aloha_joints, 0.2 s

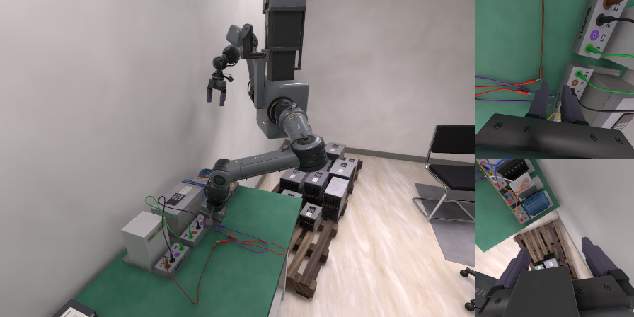R joints -1 141 47 138 -53 48 146, 312 -185 483, 18 5 -98, 61 -79 7, 94. L joints 80 86 -97 109 -58 1 -8, 414 440 135, 21 -22 -95, 84 -46 29, 25. Torso joints 512. Base. Camera 417 1217 817, -14 -88 -45, -99 17 -2
[1.392, 1.498, -1.696, 1.897, -1.010, 0.019, -0.143, 0.27, -0.011, 2.462, 0.812, 2.415, -0.924, 0.840, 2.543, 1.00, 0.512, 0.000, 0.000, 0.000]

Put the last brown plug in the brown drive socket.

[1.421, 1.313, -1.802, 1.740, -1.131, 0.083, -0.001, 0.27, -0.015, 2.460, 0.811, 2.421, -0.920, 0.832, 2.547, 1.00, 0.515, 0.000, 0.000, 0.000]
